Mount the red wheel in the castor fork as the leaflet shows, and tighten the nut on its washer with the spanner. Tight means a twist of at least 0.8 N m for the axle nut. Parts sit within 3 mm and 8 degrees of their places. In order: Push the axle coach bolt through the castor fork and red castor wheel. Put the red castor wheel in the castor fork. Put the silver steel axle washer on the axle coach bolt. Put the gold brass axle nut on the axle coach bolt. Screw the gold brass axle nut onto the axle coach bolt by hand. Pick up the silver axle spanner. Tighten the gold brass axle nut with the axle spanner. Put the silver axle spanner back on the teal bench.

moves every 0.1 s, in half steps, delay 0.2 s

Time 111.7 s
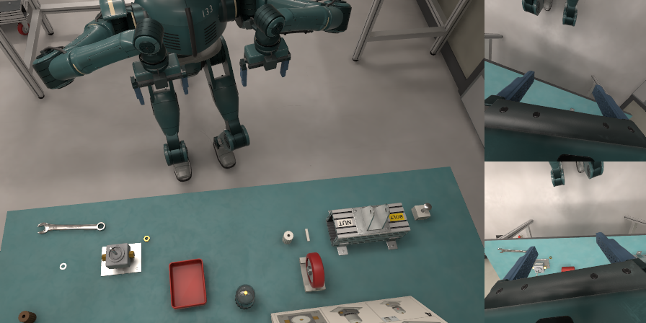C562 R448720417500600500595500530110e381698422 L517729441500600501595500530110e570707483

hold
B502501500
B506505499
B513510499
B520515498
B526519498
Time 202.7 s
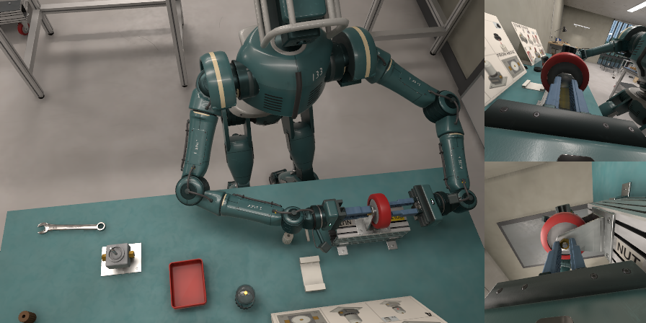C562 R591763351599500512500600503017e465765368 L606763352401497487487501599017e658750433

R502500499572500508500
R502500499570500508500
R502500501562500506500
R502500501545500505500
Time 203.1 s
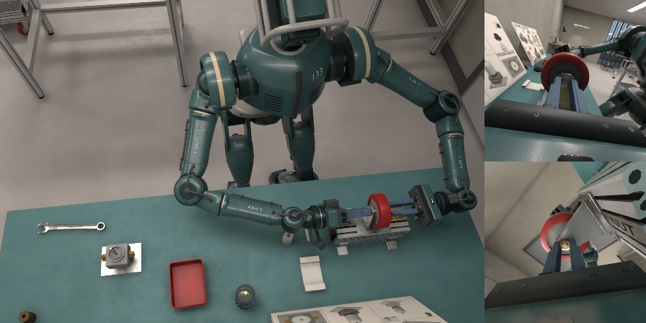C562 R591763351599500512494585553017e465761366 L606763352401497487487501599017e658750433

R502500501530500504500
R502500501524500504500
R502500501521498503500
R502500501521498503500
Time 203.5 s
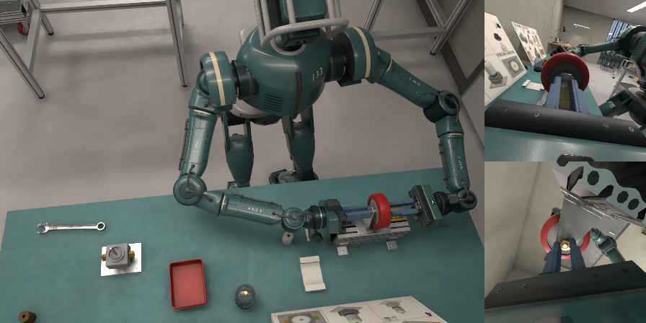C562 R591763351599500512491561579017e465758364 L606763352401497487487501599017e658750433

R502500501523500502500
R502500501523500502500
R502500501523500502500
R502500501521500503500
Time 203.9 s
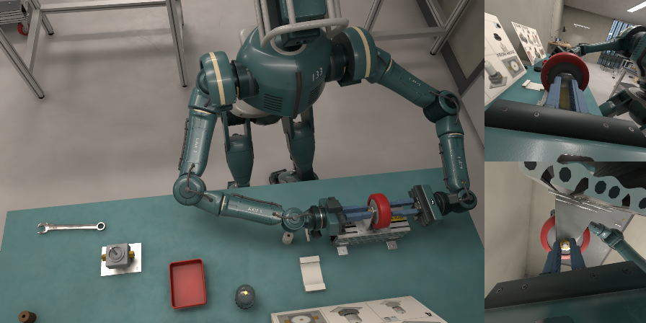C562 R591763351599500512490546588017e465757364 L606763352401497487487501599017e658750433

R502500501521498503500
R502500501523498502500
R503500503532500504500
R503498503549500506500
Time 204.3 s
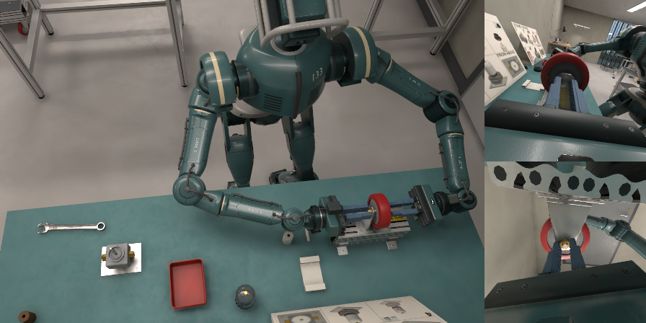C562 R591763351599500512489530595017e465755363 L606763352401497487487501599017e658750433

R500500500489500499500
hold
hold
hold
